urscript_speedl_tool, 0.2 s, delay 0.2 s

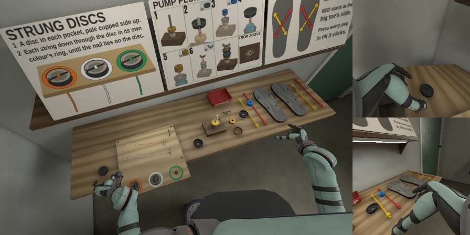R 464 696 359, -47 64 61, 79 -1 61, 61, tips 13 -10 103, 13 88 104, 5 37 63. L -353 753 168, -30 64 71, 92 -1 39, 42, tips 13 -2 104, 13 -76 106, 5 -37 62. Base. Camera 802, -4 84 54, 100 4 0

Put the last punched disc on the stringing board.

speedl(in_tool([0.000, 0.000, 0.000, 0.00, 0.00, 0.00]), a=5) # right
rq_move(63) # right
set_thumb([0.000, 0.000, 0.000]) # right
set_index([0.000, 0.000, 0.000]) # right
set_middle([0.000, 0.000, 0.000]) # right
speedl(in_tool([0.007, -0.006, 0.039, 0.01, 0.00, -0.02]), a=5) # left
rq_move(123) # left
set_thumb([0.000, 0.000, 0.000]) # left
set_index([0.000, 0.000, 0.000]) # left
set_middle([0.000, 0.000, 0.000]) # left
set_base([0.000, 0.000, 0.00])
